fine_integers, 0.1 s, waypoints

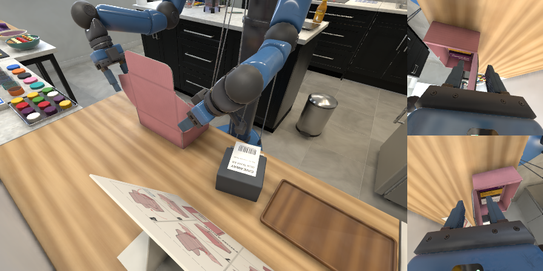R 604 -148 961, -2 47 -88, -100 0 3, 50. L 599 151 944, -1 -66 -75, 100 2 -3, 50. Base. Camera 926 447 1293, -59 -44 -68, -62 79 2
60409,-14798,96129,-19559,19632,5114,4990,59927,15083,94429,17750,18350,-7029,5023,0,0,0

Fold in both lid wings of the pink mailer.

60392,-14803,96146,-19658,19540,5117,990,59919,15079,94441,17769,18217,-7152,1023,75,54,2
